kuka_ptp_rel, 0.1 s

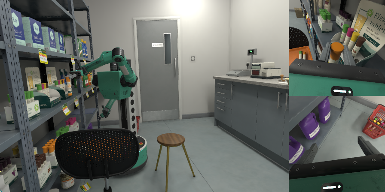R joints -66 7 -13 128 135 107 121, -68 -346 533, -43 -70 -57, -90 32 29, 110. L joints 130 19 -112 113 -132 87 108, 641 55 1100, 95 19 -25, 19 -98 0, 33. Torso joints 460. Base. Camera 1530 1391 1170, -81 -56 -17, -56 83 -5

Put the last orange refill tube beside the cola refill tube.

R: PTP_REL {A1 -0.07, A2 0.01, A3 -0.02, A4 0.10, A5 -0.03, A6 0.03, A7 0.00}
L: PTP_REL {A1 -0.26, A2 -1.94, A3 -0.21, A4 -2.82, A5 0.37, A6 -0.93, A7 -0.39}
L: GRIP(28.0)
